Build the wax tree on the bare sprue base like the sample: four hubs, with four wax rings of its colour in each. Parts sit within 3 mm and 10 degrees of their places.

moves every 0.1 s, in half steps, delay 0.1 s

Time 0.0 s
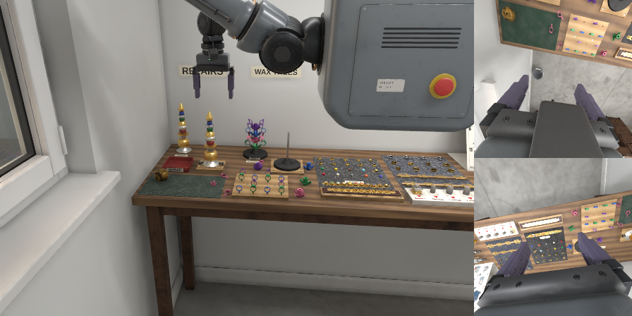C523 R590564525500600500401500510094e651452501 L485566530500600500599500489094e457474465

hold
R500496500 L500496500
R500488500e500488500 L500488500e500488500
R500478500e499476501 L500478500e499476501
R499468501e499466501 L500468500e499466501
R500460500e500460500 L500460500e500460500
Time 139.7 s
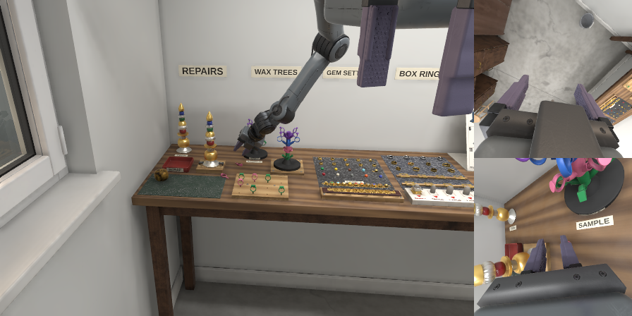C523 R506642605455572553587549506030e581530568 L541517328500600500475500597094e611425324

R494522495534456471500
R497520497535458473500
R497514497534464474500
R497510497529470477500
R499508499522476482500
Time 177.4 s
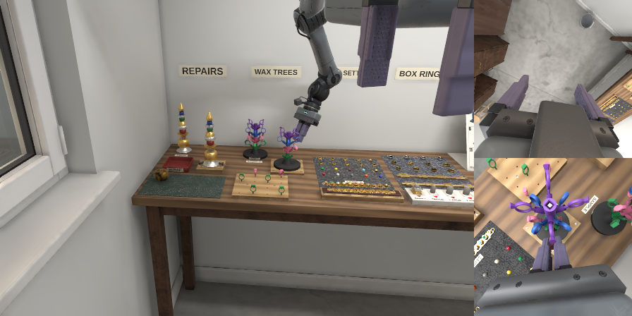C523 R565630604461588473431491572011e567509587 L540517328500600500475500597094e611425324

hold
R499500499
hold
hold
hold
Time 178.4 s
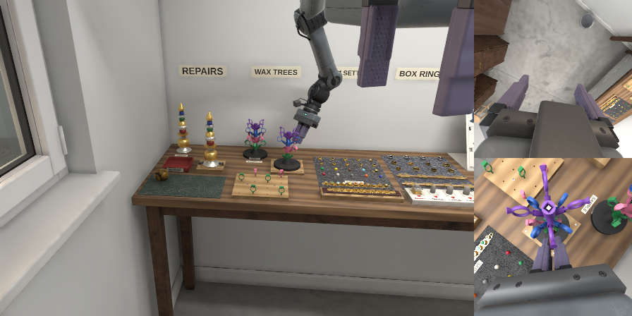C523 R564632603459588475435492576011e568510587 L540517328500600500475500597094e611425324

R493506496
R494508495
R494506495500500500508
R496504496
hold
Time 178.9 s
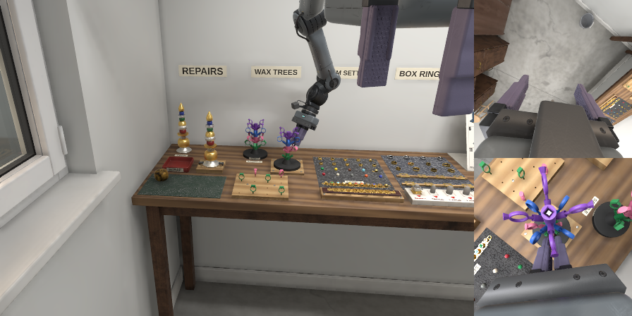C523 R563633602459588475435491575011e567510586 L540517328500600500475500597094e611425324

hold
hold
hold
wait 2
R515484511499504499500
R531468523494510495504
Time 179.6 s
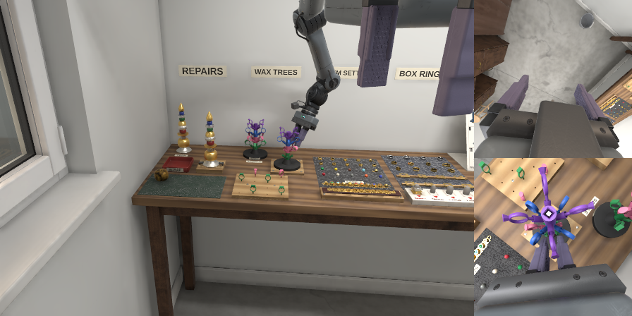C523 R563634602459588475435491575019e566510586 L540517328500600500475500597094e611425324

R538452532487524488500
R535444529482538481500
R525442520478546477500
R510446509478548477500
R494452495479548476500
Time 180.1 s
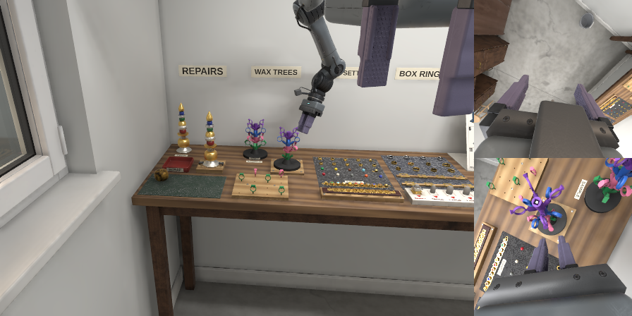C523 R571621609464589473458510590023e566501591 L541517329500600500475500597094e611425324

R479456484479550476500
R462460474479550476500
R452466464480548474500
R440472456480548474500
R434480451482550475500
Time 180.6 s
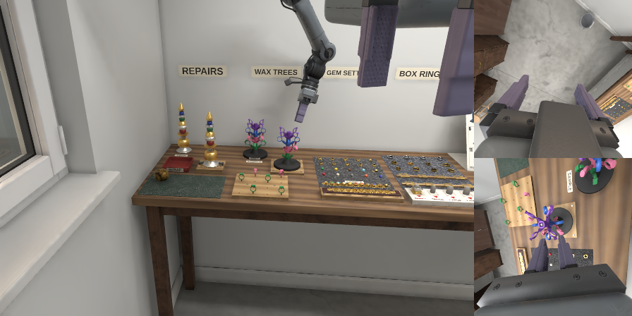C523 R564609604472591471508533594023e550484596 L541517328500600500475500597094e611425324

R427490447483550474500
R425498446484550472500
R425512448484550472500
R428528448486550474500
R433542452487550472500
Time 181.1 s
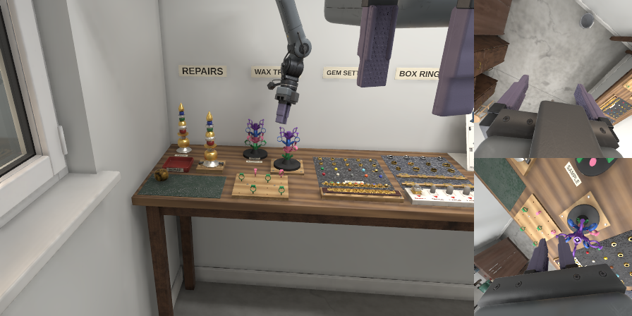C523 R544607589480593468558538572023e536472595 L540517329500600500475500597094e611425324

R437556456489550471500
R444568463490550472500
R452578464490550472500
R460582467491550471500
R466580469493550469500
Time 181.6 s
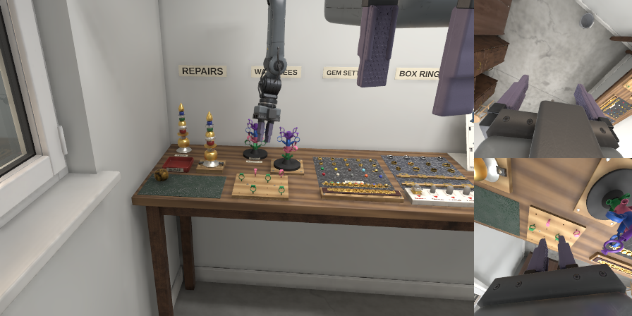C523 R528624578488593465592523531023e540483594 L540517329500600500475500597094e611425324

R476570476494546473500
R485558481496540478500
R494542486499526483500
R495526490500514492500
R498514496
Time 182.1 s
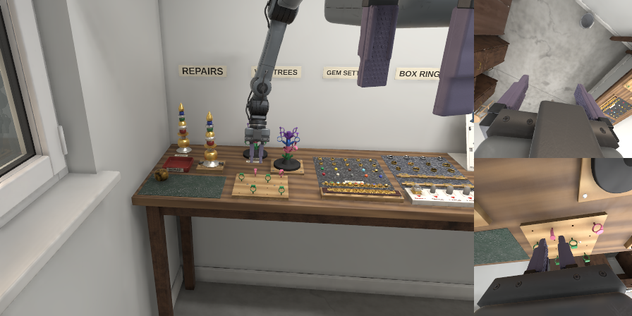C523 R521642571495593463600502492023e544502589 L541517328500600500475500597094e611425324

R501506499
hold
R501502501
hold
hold
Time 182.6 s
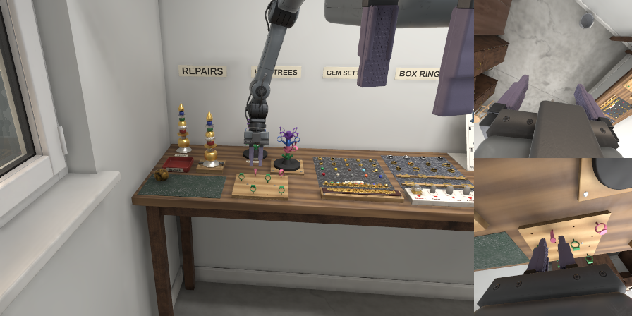C523 R521644571496593463599500489023e544505589 L540517328500600500475500597094e611425324

hold
R500512494499498499500
R500526492499494499500
R499528489
R500522492501498499487
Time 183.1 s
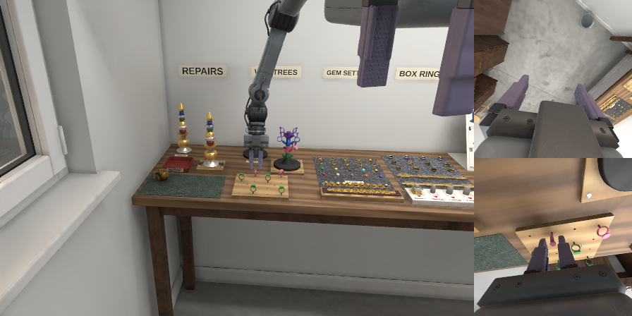C523 R521647569497592462600500492023e544508587 L540517328500600500475500597094e611425324

R500512494
hold
hold
hold
hold
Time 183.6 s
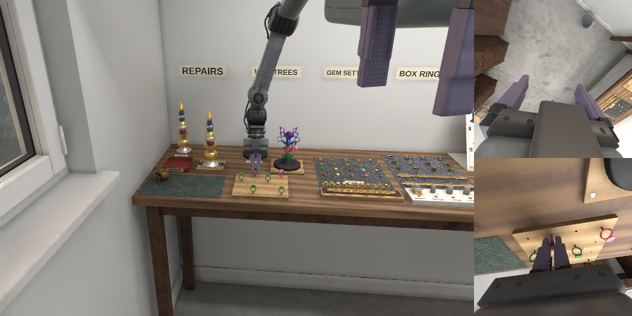C523 R521650568498593462600499492011e544511585 L541517328500600500475500597094e611425324

R500498500
R500488500
R500474503503502500500
R505466507511510491500
R510462509520518481500
R524458519530526473500
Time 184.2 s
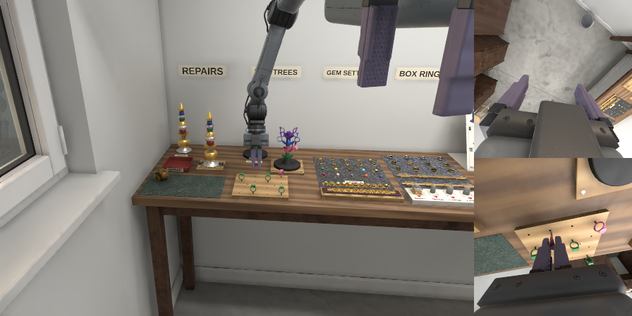C523 R522644569501595468599495487011e543505588 L541517329500600500475500597094e611425324

R538454532535532470500
R549452539540534468500
R549452542542534471500
R549456542544536475500
R547462537546534477500
